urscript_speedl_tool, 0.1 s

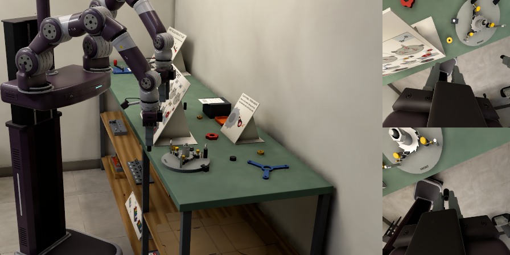R -126 635 1600, 0 100 0, 10 0 -99, 15. L -88 540 1837, 3 100 -1, -28 0 -96, 32. Base. Camera 756, 1 34 94, 100 -4 0

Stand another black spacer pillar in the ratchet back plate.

speedl(in_tool([0.112, -0.229, -0.012, -0.02, -0.01, 0.88]), a=5) # right
rq_move(230) # right
speedl(in_tool([0.026, -0.252, -0.116, 0.02, 0.11, -0.91]), a=5) # left
rq_move(169) # left
set_base([0.000, 0.000, 0.00])
